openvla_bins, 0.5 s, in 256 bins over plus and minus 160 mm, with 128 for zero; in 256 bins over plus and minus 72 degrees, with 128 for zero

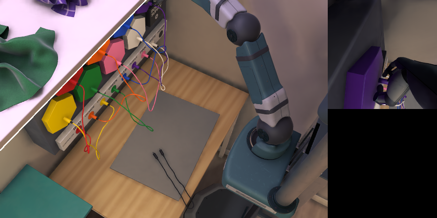R -70 -429 1385, -73 39 56, 52 -21 83, 15, tips 16 26 107, 17 68 108, 7 43 68. Base. Camera 1493, 1 -55 -83

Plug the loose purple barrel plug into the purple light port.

135 126 124 128 128 128 57 128 124 128 127 132 128 127 129 133 128 128 128
